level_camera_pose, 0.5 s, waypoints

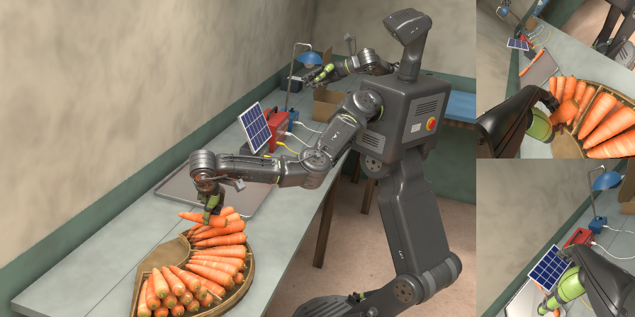R 323 526 1970, -82 49 -30, -21 24 95, 96, tips 15 -12 123, 21 106 124, 4 106 125, -13 107 122, -28 104 102. L -8 766 1298, -12 99 -2, -35 -6 -93, 25, tips 15 -27 124, 24 -68 125, 7 -66 125, -10 -42 56, -22 -42 51. Base. Camera 915, 4 41 91, 100 -9 0
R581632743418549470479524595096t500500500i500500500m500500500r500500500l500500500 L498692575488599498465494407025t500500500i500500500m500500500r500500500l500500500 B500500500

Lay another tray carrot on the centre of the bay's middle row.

R581632742418549470479524595096 L508694552496599485463484408010t501487496i499507498m500505498r500500501
